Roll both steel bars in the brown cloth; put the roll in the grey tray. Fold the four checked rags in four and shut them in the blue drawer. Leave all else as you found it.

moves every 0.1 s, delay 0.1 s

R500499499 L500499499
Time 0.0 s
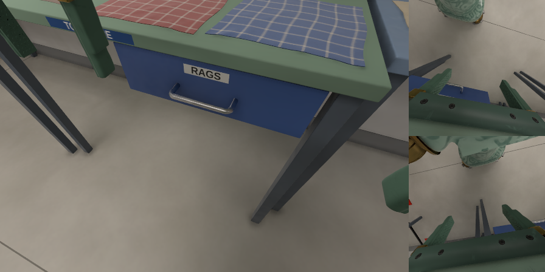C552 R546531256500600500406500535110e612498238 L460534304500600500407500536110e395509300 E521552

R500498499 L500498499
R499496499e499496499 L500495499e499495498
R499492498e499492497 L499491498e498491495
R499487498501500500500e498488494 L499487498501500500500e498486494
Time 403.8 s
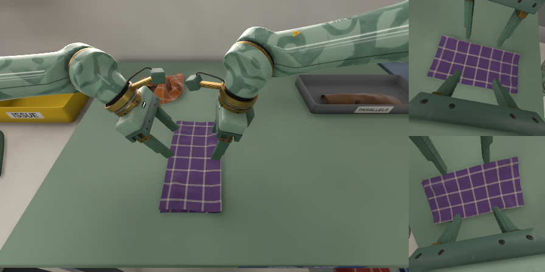C548 R508591324476597501505500600072e585516299 L483591325555583498495500400072e392534288 E500548

hold
L500500499500500500497
R500503499 L500503499
R500508499 L501508499
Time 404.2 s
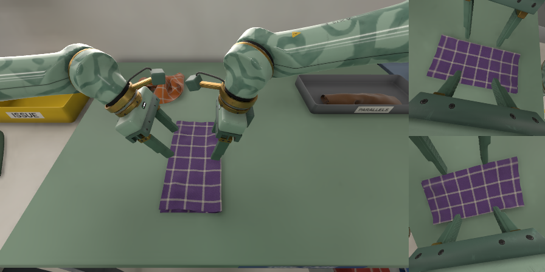C548 R508591324476597501505500600072e585516299 L483591325555583498495500400069e392535288 E500548

R500513499 L501514500
R501516499 L501517500500500499500
R500518498 L501518499
R500517499501499500500 L501518499
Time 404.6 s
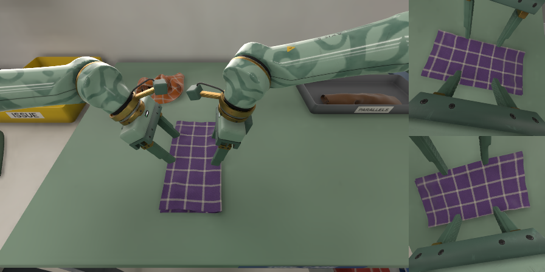C548 R509597324476597501505500600072e585519300 L484597325556583497495500400069e392537289 E500548

R500514499 L501515499
R500511499 L501512500
R500508499 L500509500
R500506499 L500506499
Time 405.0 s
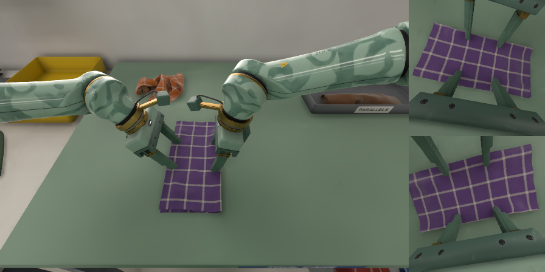C548 R508603324476597502504499600072e584523301 L484604325556583497495500400069e393541289 E500548

R500504499500500500497 L500504499
R500503500 L500503499
hold
hold
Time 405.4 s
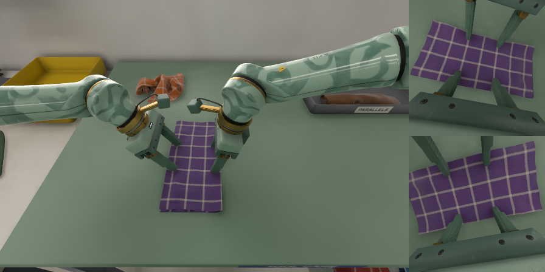C548 R508605324476597501504500600069e584524302 L484605325556583498495500400069e393542290 E500548

hold
hold
R500502500501500500490 L500502499500500500490
R500502500501500500490 L500502499500500500490
R501502500501500500490 L500502500500500500490
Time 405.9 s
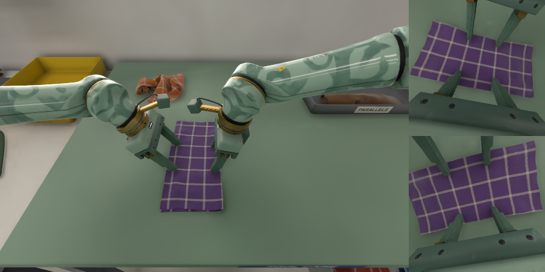C548 R508605324476597501504500600059e584524302 L484605325556583498495500400062e393542290 E500548

R501502500500500500490 L500502500500500501490
R500502501500500500490 L500502500500500501490
R500502501501500500490 L500502500500500500490
R500502500501500500490 L500502500500500500490
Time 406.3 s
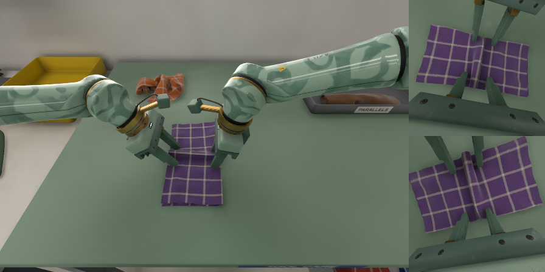C548 R508605324476597501504500600039e584524302 L484605325556583498496500400042e393542290 E500548

R500502500500500499490 L500502500500500500490
R500502500500500499490 L500502500500500501490
R500502500500500500490 L500502500500500501490
R501502500501500500490 L500502499500500500490
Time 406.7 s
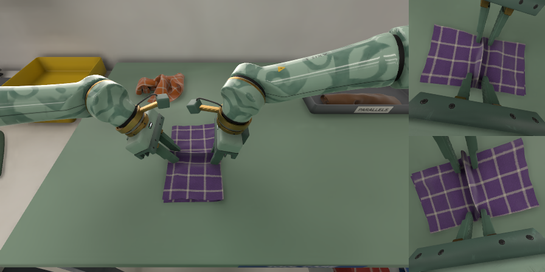C548 R508605324476597501504500600020e584524302 L484605325556583498496500400023e393542290 E500548

R501502500501500500490 L500502499499500500490
R501502500500500500495 L500502499499500500493
R501502500500500500495 L500502500500500501494
hold
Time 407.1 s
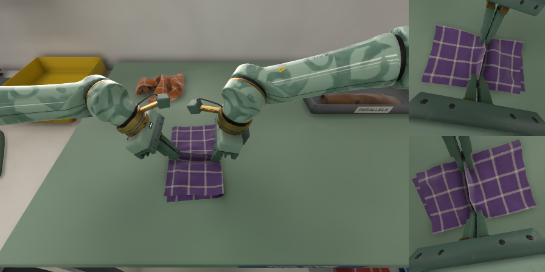C548 R509605324476597502504499600003e584524302 L484605325557582497496500400005e393542290 E500548

L500502499
hold
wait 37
R500499500 L500499499
R500495500 L500496499
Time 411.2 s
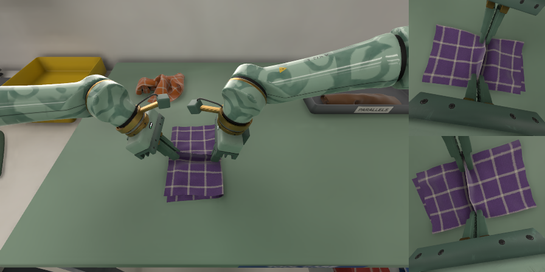C548 R508605324476597502504499600003e584524302 L484605325556583498496500400004e393542290 E500548

R500491500499501500500 L500491500
R500487499 L500487500
R500486499 L500486499
R500487500 L500486499
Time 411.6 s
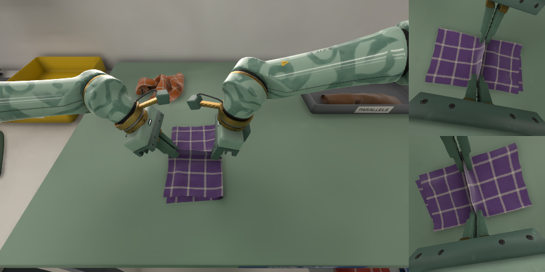C548 R508601324476597501505500600003e585522301 L484602325556583498496500400004e393540289 E500548

R501487500 L500486499499501500500
R501485500 L501486499
R500482499500499499500 L501482499500499500500
R500478500500498499500 L501478498500498500500e497485497
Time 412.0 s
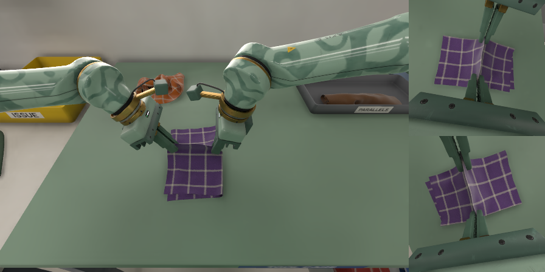C548 R509595324476597501505500600003e585519300 L484596325556583497495499400004e393538289 E500548

R500476500499498500500 L500475497500498500500
R501475500499498500500 L501475497500498500500
R502475499500498500500 L502476498500498500500
R502475498500498500500 L502476497500498500500
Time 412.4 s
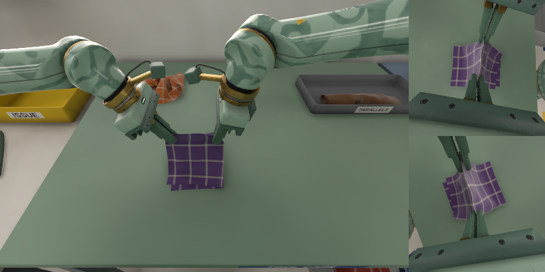C548 R509586324476597500502501600003e586514298 L484586324556583499498499400004e392532288 E500548

R503475496 L504474496
R506474496 L506474494
R510475494 L511475493
R514478493 L514478492
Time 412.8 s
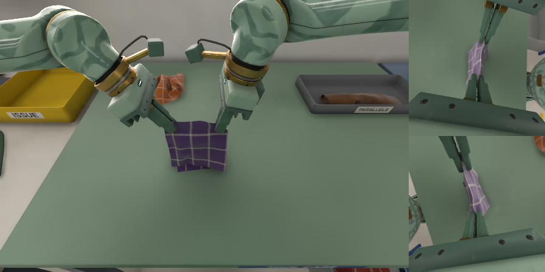C548 R510575323476597500500500600003e588509295 L486575323556583500500500400004e392527287 E500548

R515486492 L515486492
R514494493 L514494493
R508498496 L508498496
hold
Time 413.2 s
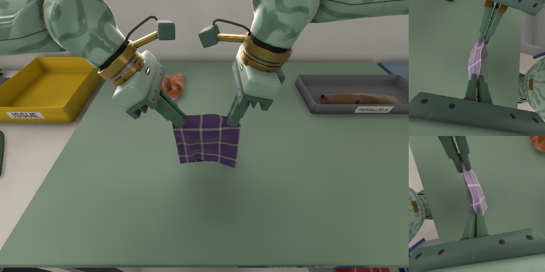C548 R516568320476597500500500600003e594506291 L492569320556583500500499400004e395524289 E500548

hold
hold
hold
hold
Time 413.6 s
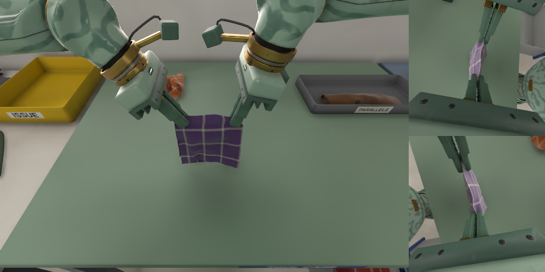C548 R517568320476597500500501600003e595506291 L492569320556583499500499400004e396523289 E500548

hold
hold
hold
B497500500
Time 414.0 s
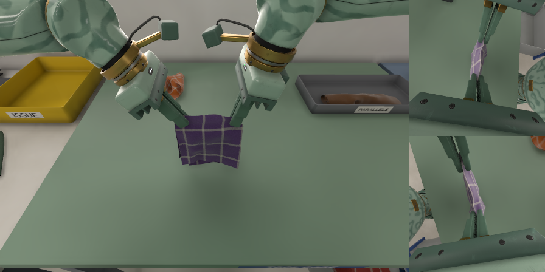C548 R517569320476597499500501600003e594506291 L492569320556583499500499400004e396524289 E500548

B487499500
B474498500
B462497500
B453497499
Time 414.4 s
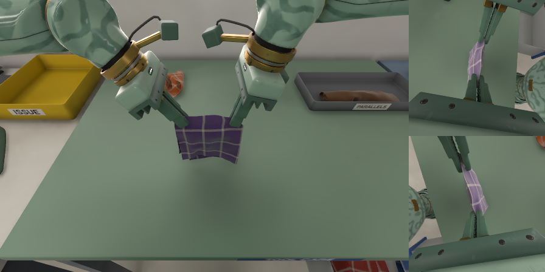C548 R517569319476597499500501600003e595506290 L492569319556583499500499400004e396523288 E500548

B444496499
B438495499
B435495500
B436496500
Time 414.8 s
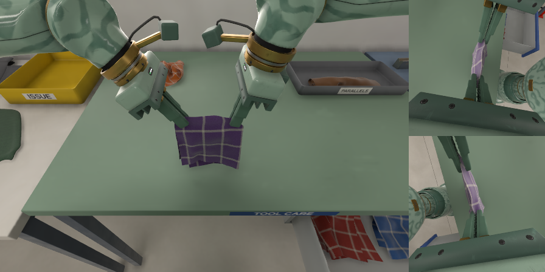C548 R517569320476597499500501600003e595506291 L492569319556583499500499400004e396524289 E500548

B439496499
B444496499
B452496500
B463497500
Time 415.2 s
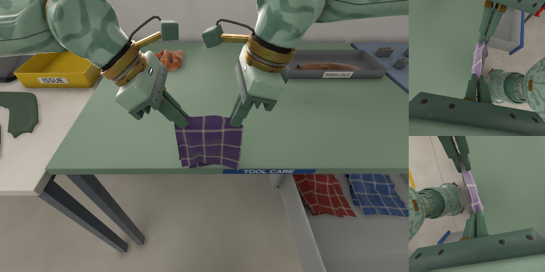C548 R517569320476597500500500600003e595506291 L492569320556583500500500400004e396524290 E500548

B475498500
B488499500
B496498500
B497494500
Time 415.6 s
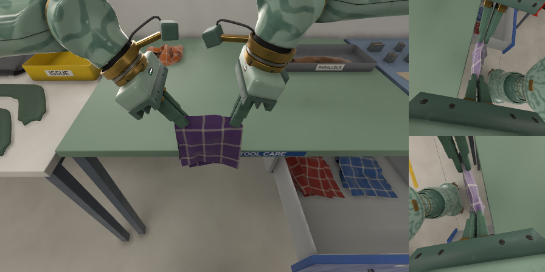C548 R517568320476597500500500600003e595506292 L492569320556583500500500400004e396524290 E500548

B496489500
B494483500
B491478500
B489473500
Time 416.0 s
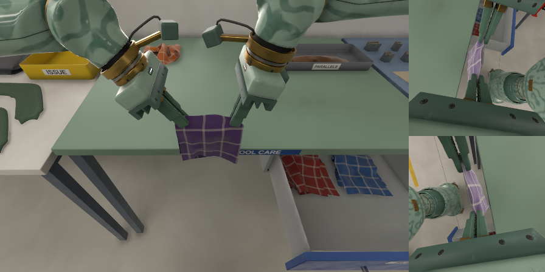C548 R517568320476597500500501600003e595506291 L492569320556583499500499400004e396524290 E500548

L501499499 B488468500
B486463500
B484460500
B482456500
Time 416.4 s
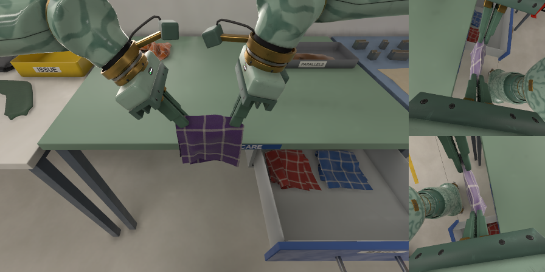C548 R517569320476597499500501600003e595506291 L492569320556583499500499400004e396524289 E500548

B481453500
B480450500
B480448500
B479447500
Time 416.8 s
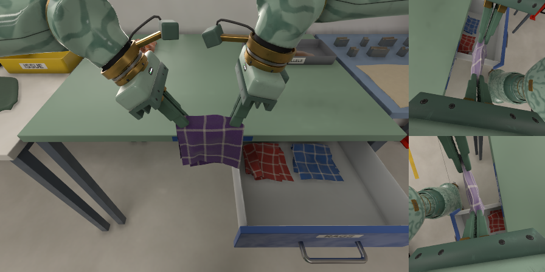C548 R517569320476597499500501600003e595506291 L492569320556583499500499400004e396524289 E500548

B478446500
B478445500
B478445500
B478446500
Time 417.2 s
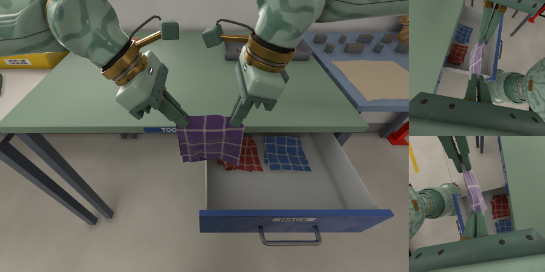C548 R517568320476597500500501600003e595506291 L492569320556583499500499400004e396524290 E500548

B479448500
B480450500
B481451500
B481454500
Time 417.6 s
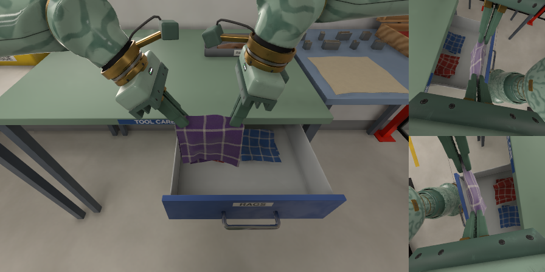C548 R517569320476597500500501600003e594506291 L492569320556583499500499400004e396524290 E500548

B483457500
B485461500
B486465500
B487470499
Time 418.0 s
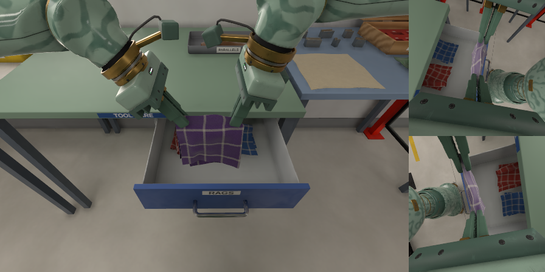C548 R517568320476597500500500600003e594506291 L492569320556583499500500400004e396524290 E500548

B490475500
B492480500
B494485500
B496490500
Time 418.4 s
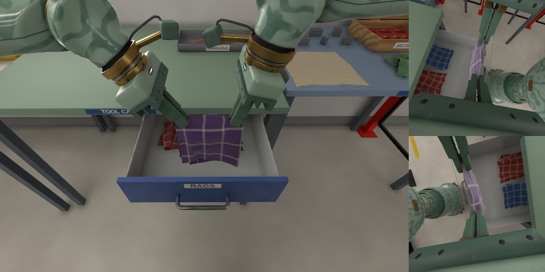C548 R517569320476597500500501600003e594506291 L492569320556583500500499400004e396524290 E500548

hold
hold
hold
E499501
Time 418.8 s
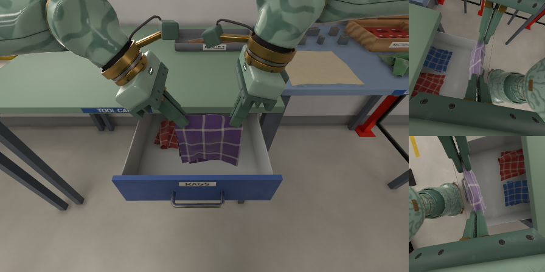C548 R517569320476597500500501600003e594506291 L492569320556583499500499400004e396523290 E500548

E493508
E487516
E487518
hold
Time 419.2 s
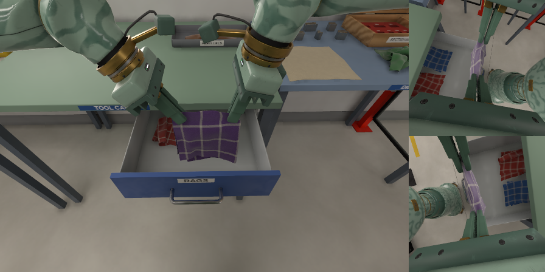C549 R515568320476597499498501600003e593506293 L490568320556583501502499400004e394523287 E499550

hold
hold
hold
hold
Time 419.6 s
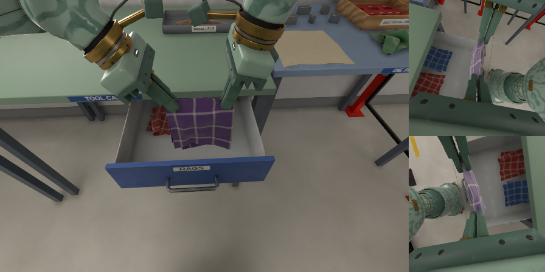C552 R512567321476597498495501600003e591505297 L488568320556583502505499400004e393522285 E497552

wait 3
R505502490497500500500 L505502490497500500500
R511505480494500500500 L511505480495500500500
R517508470492500500500 L517508469492499500500
R520511463490499499500 L520511463490499499500
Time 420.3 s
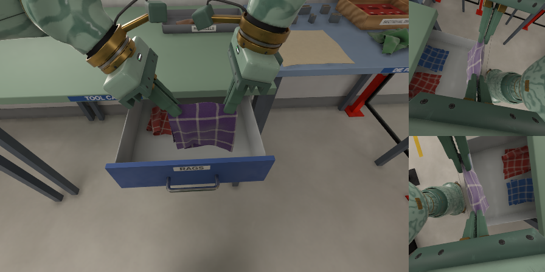C552 R514568317476597494495505600003e594506296 L490569316556583499505496400004e394523285 E497552

R520515462489499499500 L520516462489500499500
R518520468490500500500 L518521467490500499500
R512529480494500500500 L512529480494500500500
R506536492 L505535493
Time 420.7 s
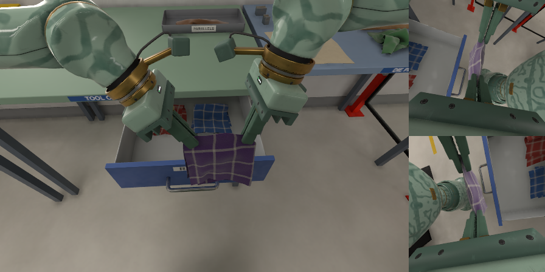C552 R522575303477595481494519598003e603511293 L498575301557581488506481402004e397526289 E497552

R502539499e498516507 L501539500e501511503
R501538502 L501538502e503517504
R502529508 L501529508e504518504
R502520515 L501519516
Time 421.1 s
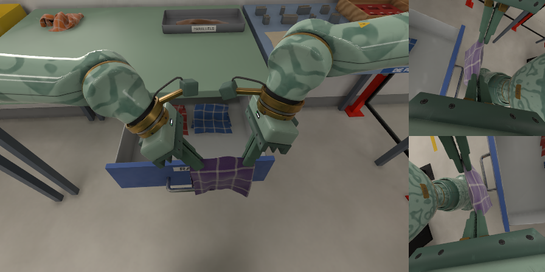C552 R524591301477595478494521598003e603518296 L500591300557581486506479402004e399534291 E497552

R501510520 L500509521
R500505521 L500505521
R500502522 L500502522
R500502522 L500502522
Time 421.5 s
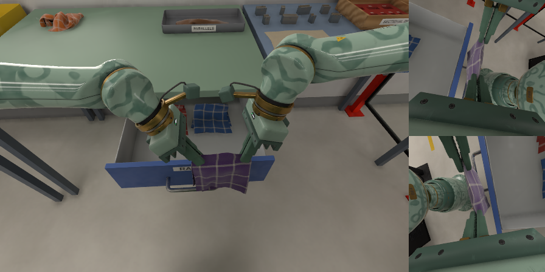C552 R524597309477595478494521598003e601522298 L500597307557581486506479402004e401538293 E497552

R500503522 L499503522
R499504521 L499504522
R498507520 L498506521
R498509520 L498508520
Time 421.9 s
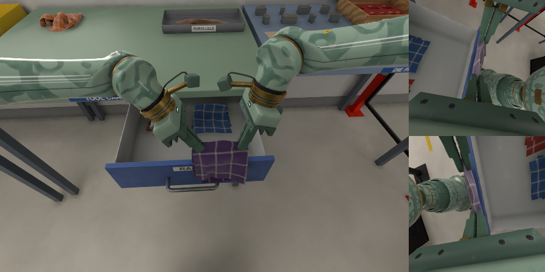C552 R524598319477595478494521598003e598524300 L500599317557581486506479402004e404539294 E497552

R498511519 L498512519
R498514517 L498515517
R498518514 L498518514
R499520512 L498520512
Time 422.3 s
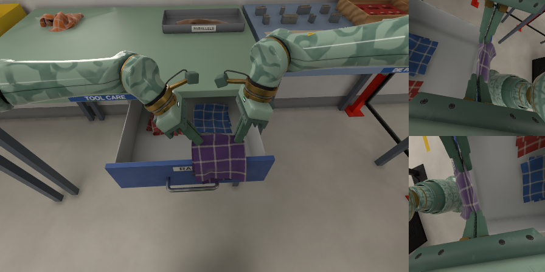C552 R523603327477595478494521598003e593527303 L499604325557581486506479402004e408543296 E497552

R499521511500499500500 L499521511
R499522510 L499522511
R499522508 L499521509
R499521507 L499521507
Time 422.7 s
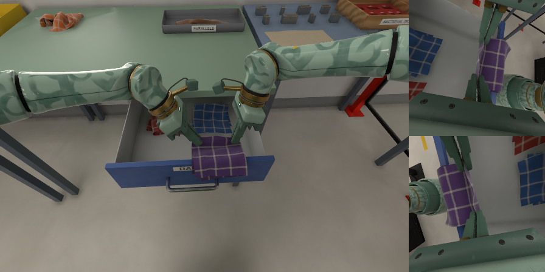C552 R523613332477595478494522597003e589533306 L498613330557581486506479402004e411549297 E497552

R499520507 L499521507
R499521507 L499521507
R500521506 L499521507
R500520506 L499520506
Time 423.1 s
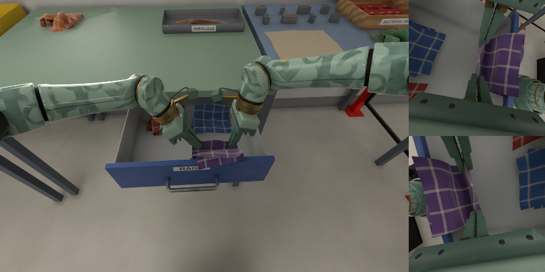C552 R522622335477595478494521597003e585540307 L498622334557581486506479402004e414554297 E497552

R499518506 L500518506
R499517506 L499517506
R499515507 L499515507
R499513507 L499513507
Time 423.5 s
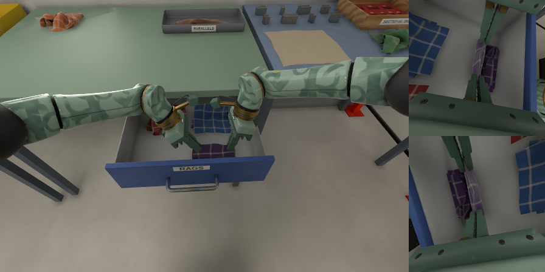C552 R522630338477595478494521598003e582546308 L498631337557581486506479402004e418560297 E497552

R499511509502500500500 L499511510502500500500
R499509512503500500500 L499509512503500500500
R499507514504500500500 L498507514504499500500
R498506515505500500500 L498505515504499500500
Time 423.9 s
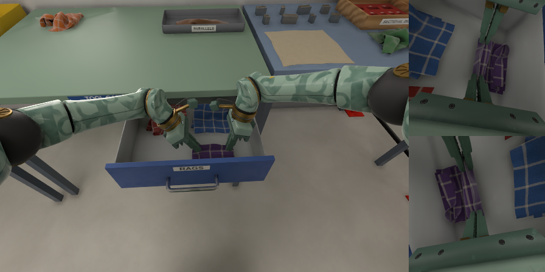C552 R522636343477595480494519598003e578550308 L497636341557581487506481402004e422563297 E497552

R498504516506500500500 L499504516506500500500
R498503516507500500500 L499503516507500501500
R499502512507500501500 L498502513506500501500
R500502509505500501500 L499501509505500500500
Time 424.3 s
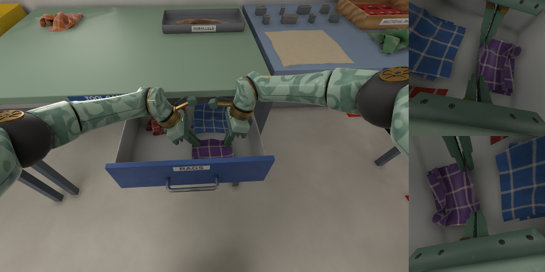C552 R521638349477596487494512599003e575552308 L497638348556582494506489401004e425564298 E497552

L500501505
R500501501
L499500500
hold
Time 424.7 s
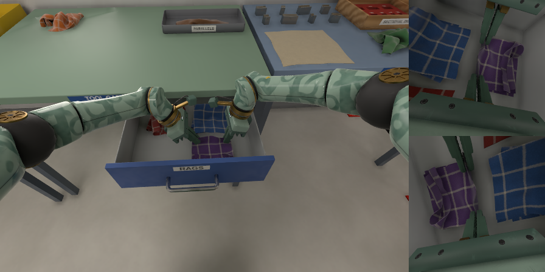C552 R521638352476597491493507600003e575552308 L496639350557582497506493400005e426565298 E497552

hold
R500497498 L500495499
R501492497499500499500 L500490498499500501500
R501486495498500499500 L500484496498500501500
